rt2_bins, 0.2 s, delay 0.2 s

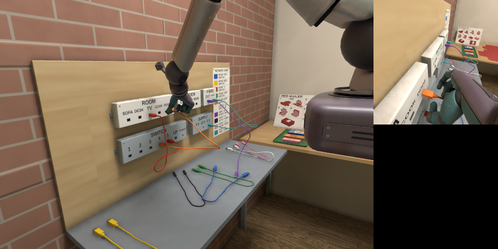R 668 -83 1112, 55 0 -83, -1 -100 0, 19, tips 17 24 107, 17 72 108, 6 44 72, -10 41 64, -22 39 58. Base. Camera 79 568 1278, 61 -76 -24, -79 -62 -4

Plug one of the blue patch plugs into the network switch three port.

0 96 128 138 128 128 128 211 128 128 128 128 128 128 128 128 128 128 127 128 128 128 129 128 128 128
